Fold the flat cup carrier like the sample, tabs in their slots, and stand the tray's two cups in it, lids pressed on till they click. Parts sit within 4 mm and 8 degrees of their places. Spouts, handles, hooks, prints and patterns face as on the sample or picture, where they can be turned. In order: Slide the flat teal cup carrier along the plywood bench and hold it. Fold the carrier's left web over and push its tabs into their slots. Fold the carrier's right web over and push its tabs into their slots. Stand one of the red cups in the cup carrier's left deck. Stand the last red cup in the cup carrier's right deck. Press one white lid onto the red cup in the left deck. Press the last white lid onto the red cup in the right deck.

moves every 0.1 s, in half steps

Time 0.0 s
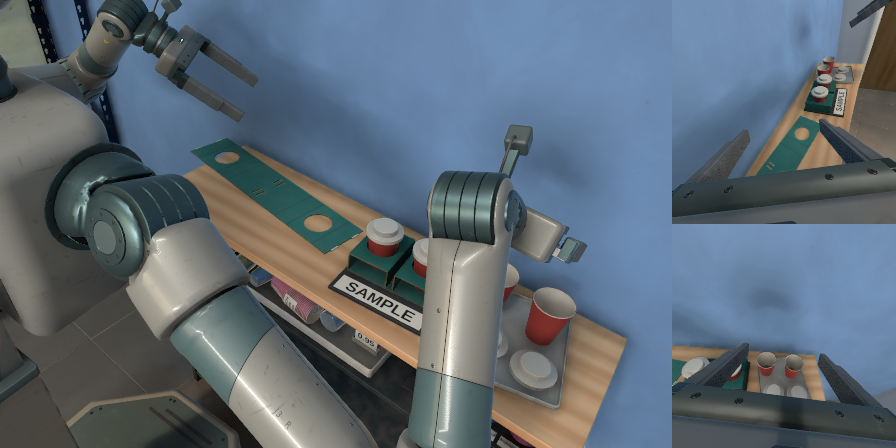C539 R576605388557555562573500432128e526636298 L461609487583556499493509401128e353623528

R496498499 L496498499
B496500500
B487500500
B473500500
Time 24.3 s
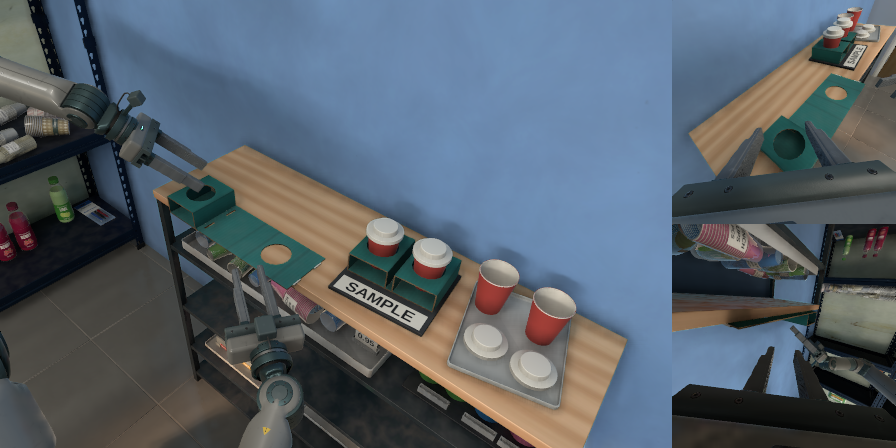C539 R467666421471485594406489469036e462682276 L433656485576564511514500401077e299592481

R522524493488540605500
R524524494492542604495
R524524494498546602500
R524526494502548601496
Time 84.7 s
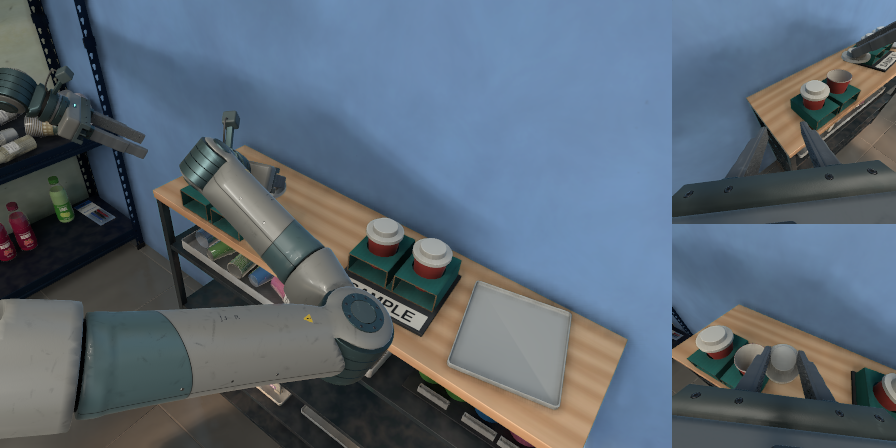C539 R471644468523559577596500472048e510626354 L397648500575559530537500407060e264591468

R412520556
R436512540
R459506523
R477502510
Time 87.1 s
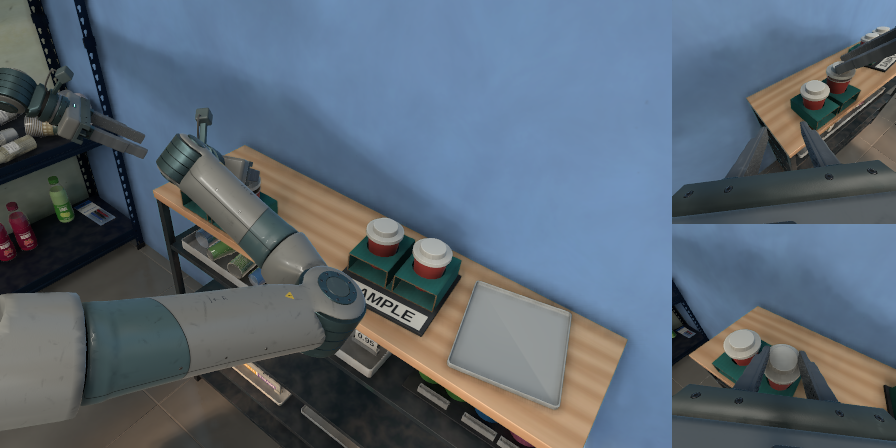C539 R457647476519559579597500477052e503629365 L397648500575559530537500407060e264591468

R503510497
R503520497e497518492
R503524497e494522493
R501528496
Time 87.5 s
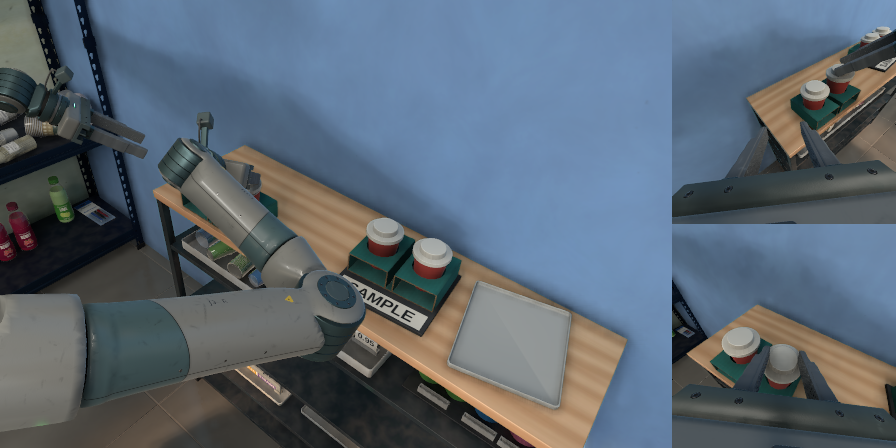C539 R458650476519559578597500477052e502630364 L397648500575559530537500407060e264591468

R501528496
R501528496
R500536496
R501546496
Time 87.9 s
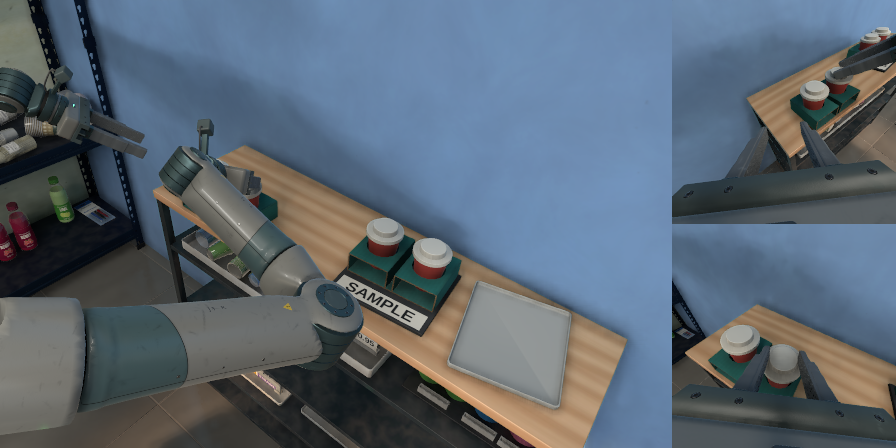C539 R458651476519557580597500477052e502633362 L397648500575559530537500407060e264591468

R501554496
R501560496
R501564496
R501564498
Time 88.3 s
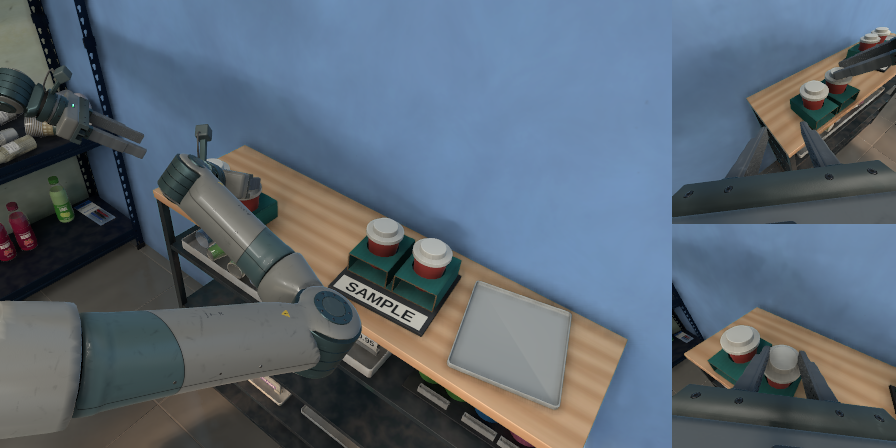C539 R458651476519554582597500477052e502635361 L397648499575559530537500407060e264591468

hold
hold
R501532498
R501506498
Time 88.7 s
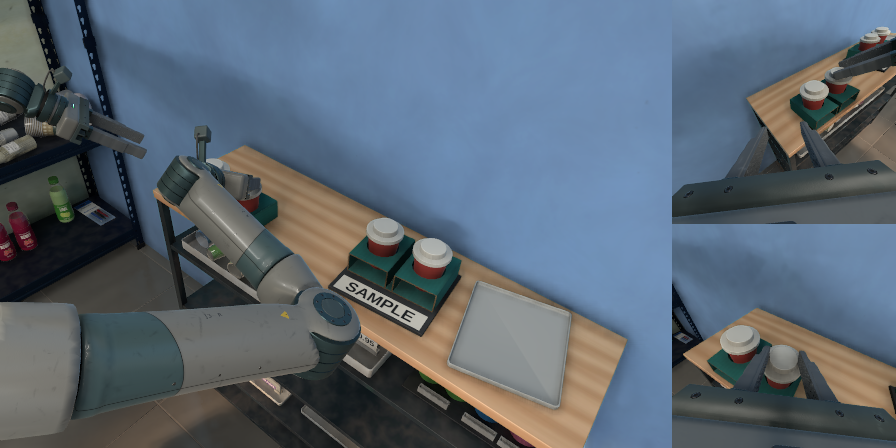C539 R458651476520553582597500477052e502635361 L397648499575559530537500407060e265591468

R501500498
R501496498488502504513
R500490496
R500480496497500501500
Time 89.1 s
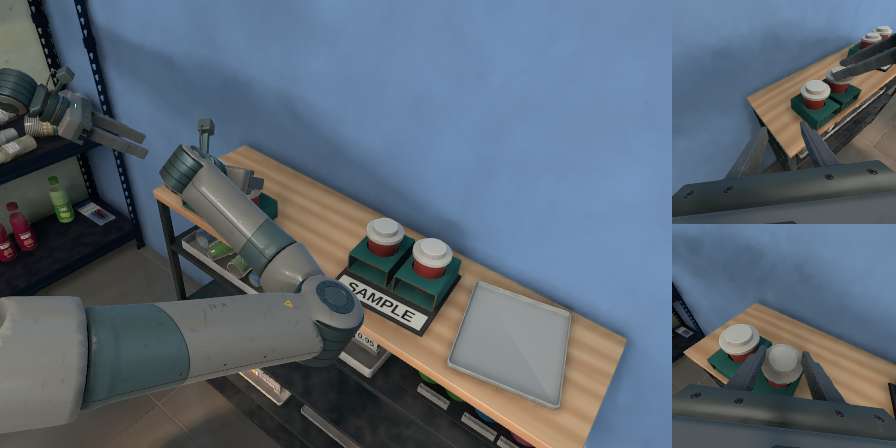C539 R458652476519559578597500476065e502632364 L397648500575559530537500407060e264591468

R498472493
R500470494
R508468484
R515464472500500500505
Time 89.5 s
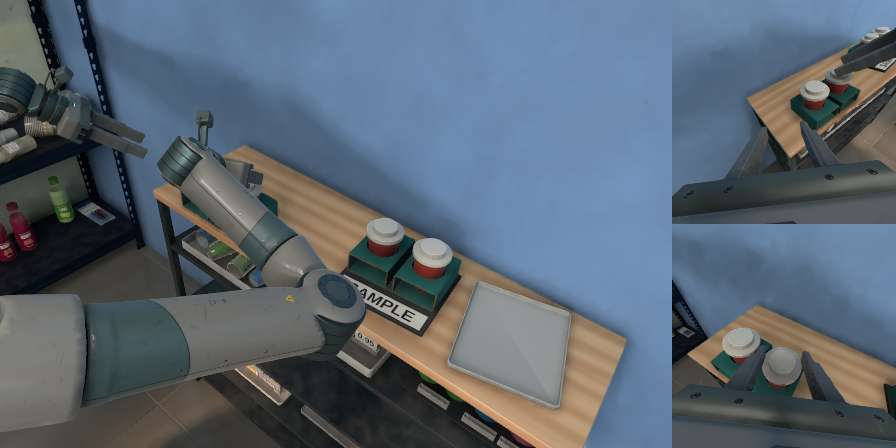C539 R458648475519559578597500477065e503629364 L397648500575559530537500407060e264591468

R529462447
R539460425500500500504
R553466405
R560472392500500500504e554484397
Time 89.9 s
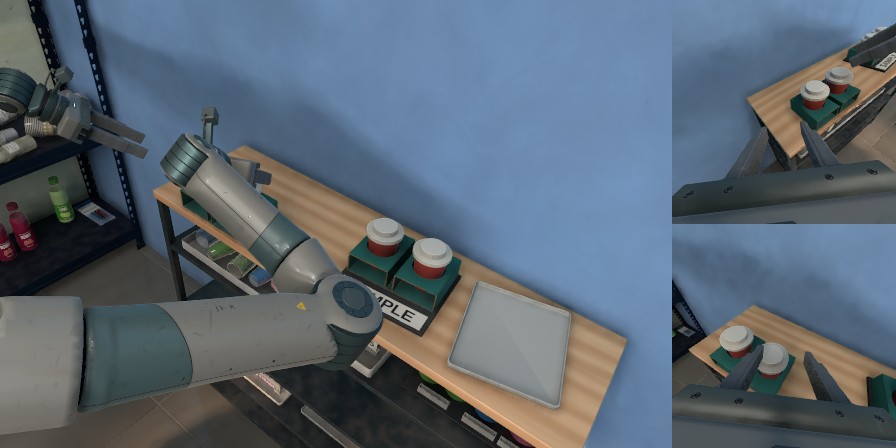C539 R463642466519559578597500476074e509626356 L397648500575559530537500407060e264591468

R561478391e551486389
R556482397
R545484415
R534490434
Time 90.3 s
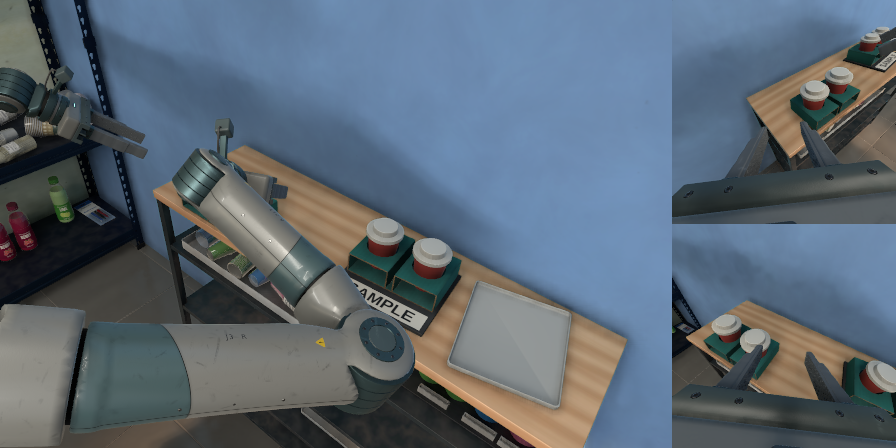C539 R472639450519559578597500477078e517623340 L397648500575559530537500407060e264591468

R520492458
R511496476
R507496488
R502498494
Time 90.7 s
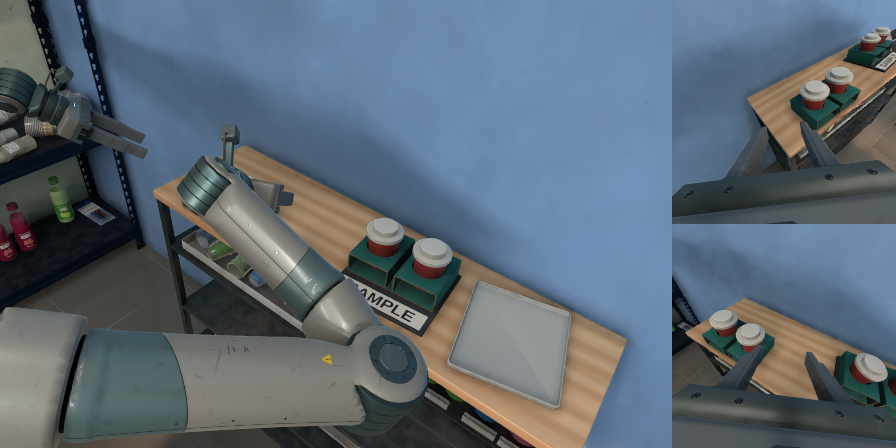C539 R475638445519559578597500477078e519622334 L397648500575559530537500407060e264591468

R501498496
hold
hold
hold
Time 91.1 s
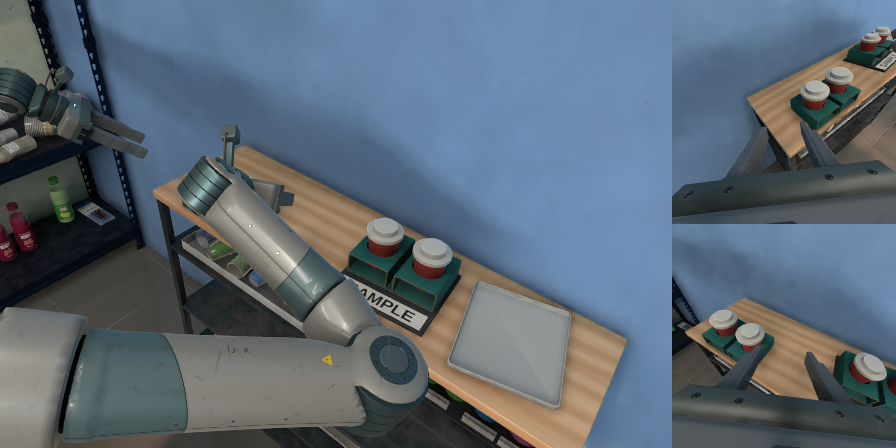C539 R475638445519559578597500477078e519621333 L397648500575559530537500407060e264591468

hold
hold
hold
hold
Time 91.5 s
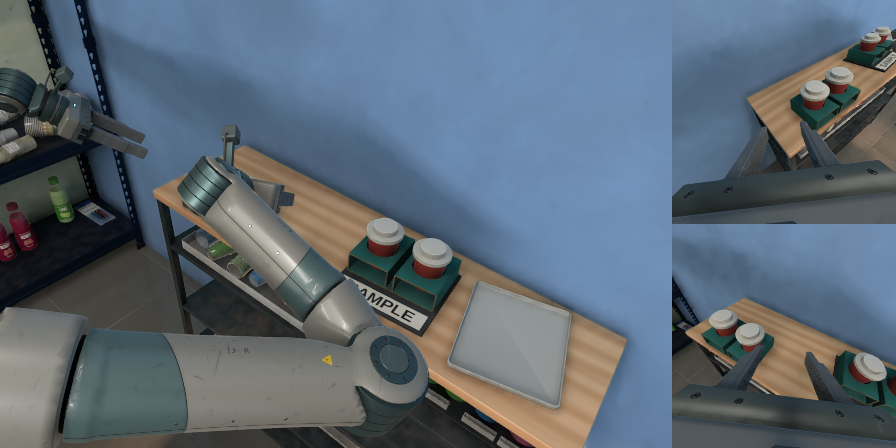C539 R475638445519559578597500476078e519621333 L397648500575559530537500407060e264591468

done
